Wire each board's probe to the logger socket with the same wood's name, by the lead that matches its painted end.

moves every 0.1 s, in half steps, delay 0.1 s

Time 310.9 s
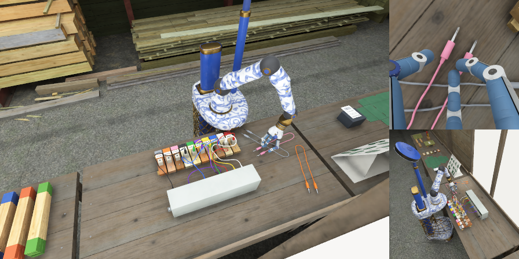C550 R603761431459587471450505586026t500460647i510506646m490506647e585640466

hold
R492518493501502498500t500505500i496497500m505498500
R483536487
R483540487501502498500t500505500i496497500m505497500
R488534490t500505500i496498500m504498500
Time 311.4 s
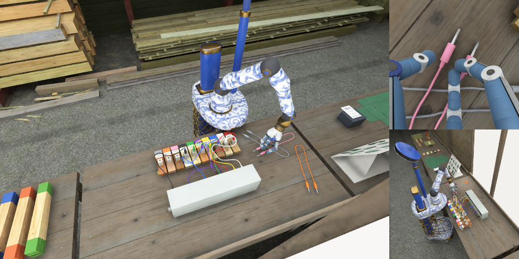C550 R602765430459587472451505587020t500464647i508504647m493504647e586642464

R494524494501502498500t500505500m503498499
R499514498t500505500
R498510499t500505500
R498508499t500505500
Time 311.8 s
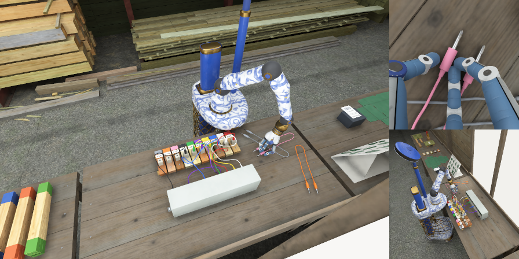C550 R600770429460587473452505588013t500470647i509503649m498502645e588645462

Rt500505500
Rt500506500
hold
Rt500506500
